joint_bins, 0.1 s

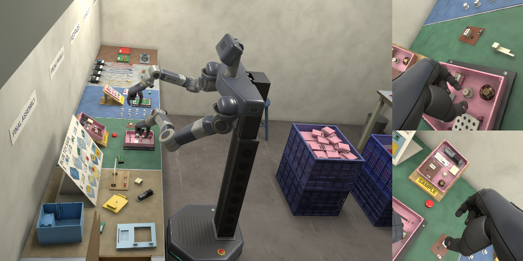R joints 74 63 -72 100 57 -74 12, 511 -343 213, 1 1 -100, 100 9 1, 27, tips 15 18 125, 15 75 126, 6 44 74, -10 40 66, -22 39 60. L joints -23 55 -73 56 26 -54 46, 447 -249 43, 1 0 -100, -76 65 -1, 11, tips 15 -28 124, 15 -66 125, 7 -43 74, -10 -40 66, -21 -39 60. Torso joints 612. Base. Camera 459 1558 1255, -16 -83 -53, -99 10 13

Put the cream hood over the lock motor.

127 128 127 129 126 127 131 72 128 128 128 128 128 128 128 128 128 128 128 128 128 128 128 148 124 125 149 131 122 116 30 128 128 128 128 128 128 128 128 128 128 128 128 128 128 128 128 128 128 128
